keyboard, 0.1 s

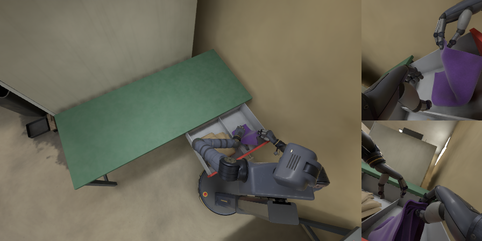R 690 1353 435, -61 67 42, -34 -71 62, 5, tips 17 37 125, 22 57 127, 4 57 125, -13 50 122, -28 51 109. L 539 1382 451, 18 94 30, -53 35 -77, 61, tips 15 -9 125, 21 -85 125, 4 -85 125, -13 -85 122, -28 -88 109. Base. Camera 2183, 1 92 38, 100 -1 0

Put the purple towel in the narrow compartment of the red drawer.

R> x5 L> d6 f4 w6 k1 e3 j1
